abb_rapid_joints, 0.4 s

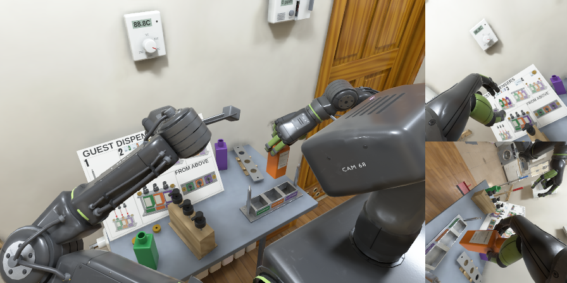R joints 88 69 -63 127 103 -64 -39, 404 -173 1144, 49 1 -87, -1 100 1, 40, tips 16 20 124, 24 75 125, 7 75 125, -10 42 56, -22 42 51. L joints 98 44 -52 130 58 -105 71, 442 144 1269, 43 -8 -90, -90 -1 -43, 43, tips 15 -18 124, 24 -76 125, 6 -76 125, -10 -40 66, -21 -39 59. Torso joints 451. Base. Camera -63 295 1625, 73 -37 -58, -48 -87 -4
T_ROB_R: MoveAbsJ [88.5,68.9,-63.1,127.2,102.9,-64.2,-39.2], vmax, fine, tool0;
T_ROB_R: g_MoveTo 40.2;
T_ROB_R: Set_thumb [15.7,19.9,124.2];
T_ROB_R: Set_index [24.0,75.0,125.1];
T_ROB_R: Set_middle [6.8,75.2,124.7];
T_ROB_R: Set_ring [-10.4,42.2,56.3];
T_ROB_R: Set_little [-21.9,41.6,51.5];
T_ROB_L: MoveAbsJ [97.6,43.7,-52.0,129.8,58.3,-104.9,70.9], vmax, fine, tool0;
T_ROB_L: g_MoveTo 43.3;
T_ROB_L: Set_thumb [14.8,-17.8,124.3];
T_ROB_L: Set_index [23.6,-76.1,125.4];
T_ROB_L: Set_middle [6.1,-76.1,125.4];
T_ROB_L: Set_ring [-10.0,-40.2,65.9];
T_ROB_L: Set_little [-21.0,-38.7,59.3];
Set_torso [450.8];
Set_base [0.0,0.0,0.0];

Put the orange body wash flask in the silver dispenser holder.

T_ROB_R: MoveAbsJ [78.1,72.1,-67.5,131.4,93.5,-54.4,-41.1], vmax, fine, tool0;
T_ROB_R: g_MoveTo 25.8;
T_ROB_R: Set_thumb [17.8,47.2,116.9];
T_ROB_R: Set_index [22.5,60.4,122.1];
T_ROB_R: Set_middle [6.2,61.3,120.8];
T_ROB_R: Set_ring [-10.1,42.0,56.4];
T_ROB_R: Set_little [-21.4,41.1,51.8];
T_ROB_L: g_MoveTo 43.5;
T_ROB_L: Set_thumb [15.4,-17.7,124.1];
T_ROB_L: Set_index [23.6,-76.3,125.4];
T_ROB_L: Set_middle [6.0,-76.3,124.8];
T_ROB_L: Set_ring [-10.1,-40.6,66.4];
T_ROB_L: Set_little [-20.7,-38.6,59.3];
Set_base [0.0,0.1,0.0];
